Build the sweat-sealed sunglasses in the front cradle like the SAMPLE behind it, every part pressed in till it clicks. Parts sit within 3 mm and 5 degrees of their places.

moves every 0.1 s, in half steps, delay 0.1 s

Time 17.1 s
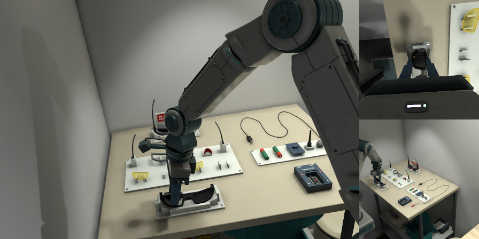C528 R478651416479598497488500599036e542534380

R500508500
hold
R502500501502500501507
hold
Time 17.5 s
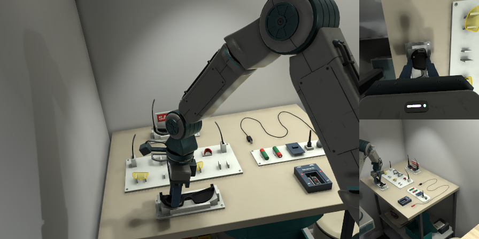C528 R478653417479598497488500599041e542534381

hold
hold
R500496500
R502492501500498500460
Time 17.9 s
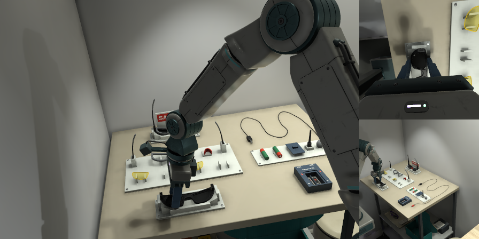C528 R478652417479598498488500599043e542534381

R502494501500498500460
R502498501500500500463
hold
hold
